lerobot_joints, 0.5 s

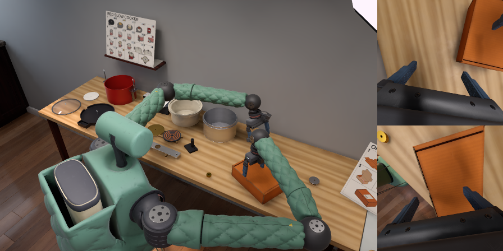R joints 91 45 -86 115 94 -95 -16, 683 -139 122, -5 0 -100, 100 -5 -5, 109. L joints 94 30 -90 89 102 -73 -36, 872 7 152, 5 -35 -94, -100 4 -7, 110. Torso joints 597. Base. Camera -215 -872 1289, 45 65 -62, 81 -58 -2
{"right_j1.pos": 90.6, "right_j2.pos": 44.7, "right_j3.pos": -85.9, "right_j4.pos": 115.2, "right_j5.pos": 94.4, "right_j6.pos": -94.5, "right_j7.pos": -16.5, "right_grip.pos": 99, "left_j1.pos": 94.5, "left_j2.pos": 30.4, "left_j3.pos": -90.2, "left_j4.pos": 88.5, "left_j5.pos": 101.6, "left_j6.pos": -72.9, "left_j7.pos": -36.0, "left_grip.pos": 100, "t1.pos": 596.5, "forward.pos": 0.0, "left.pos": 0.0, "turn_left.pos": 0.0}

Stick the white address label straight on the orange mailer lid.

{"right_j1.pos": 90.1, "right_j2.pos": 50.9, "right_j3.pos": -84.4, "right_j4.pos": 112.7, "right_j5.pos": 94.6, "right_j6.pos": -91.3, "right_j7.pos": -25.5, "right_grip.pos": 65, "left_j1.pos": 98.0, "left_j2.pos": 40.4, "left_j3.pos": -93.0, "left_j4.pos": 100.5, "left_j5.pos": 95.0, "left_j6.pos": -73.8, "left_j7.pos": -28.8, "left_grip.pos": 79, "t1.pos": 596.9, "forward.pos": 0.0, "left.pos": 0.0, "turn_left.pos": 0.0}
